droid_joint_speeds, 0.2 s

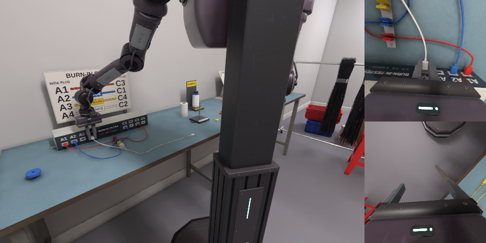R joints -6 -5 36 99 -3 -91 -9, 348 -422 895, 0 0 -100, 42 91 0, 110. L joints 42 15 81 38 58 -42 -96, 381 573 816, 0 0 -100, -49 87 0, 15. Torso joints 916. Base. Camera -533 278 1230, 91 -18 -37, -20 -98 -1

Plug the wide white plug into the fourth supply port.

[0.00, 0.01, -0.02, -0.01, 0.01, 0.00, 0.01, 0.00, 0.04, 0.15, 0.02, -0.26, -0.12, 0.04, 0.15, 1.00, 0.000, -0.001, -0.001, 0.00]
